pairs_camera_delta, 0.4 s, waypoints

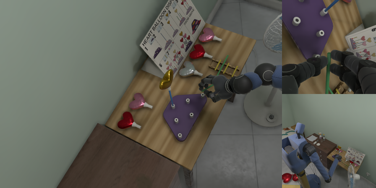R 308 -21 1517, -37 6 93, -42 -90 -11, 3, tips 0 -14 176, 15 12 178, -15 12 178. Base. Camera 1526, -16 -43 -89

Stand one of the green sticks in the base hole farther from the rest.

position x=-88 y=+61 z=-98 rotation rx=-4.4 ry=-14.5 rz=+20.9 grip=-3 thumb thumb_x=+0 thumb_y=+10 thumb_z=-5 index index_x=+0 index_y=-9 index_z=-4 middle middle_x=+0 middle_y=-7 middle_z=-3 | base forward=+0 left=+0 turn_left=+0.0
